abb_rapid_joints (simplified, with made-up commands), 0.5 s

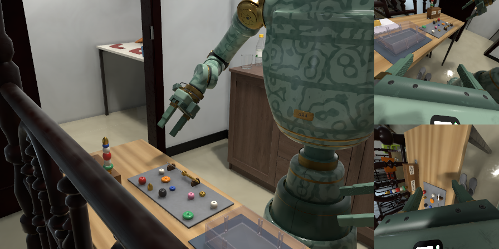R joints -23 46 -5 138 24 -79 -34, 363 -345 98, 67 -16 -72, -74 -18 -65, 73. L joints -11 46 -10 106 128 -58 106, 354 212 75, 32 -87 -37, -94 -34 -2, 110. Torso joints 354. Base. Camera 1014 400 497, -66 -66 -36, -71 71 -1
T_ROB_R: MoveAbsJ [-23.1,46.1,-5.2,137.7,23.8,-78.8,-33.7], v10, fine, tool0;
T_ROB_R: g_MoveTo 73.2;
T_ROB_L: MoveAbsJ [-11.5,46.3,-9.6,106.1,127.5,-58.0,106.4], v10, fine, tool0;
T_ROB_L: g_MoveTo 110.0;
Set_torso [354.0];
Set_base [0.0,0.0,0.0];

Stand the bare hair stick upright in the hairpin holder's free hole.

T_ROB_R: MoveAbsJ [3.1,37.1,-7.3,126.0,70.3,-108.5,-16.3], v300, fine, tool0;
T_ROB_R: g_MoveTo 49.2;
Set_base [-0.1,0.1,0.0];
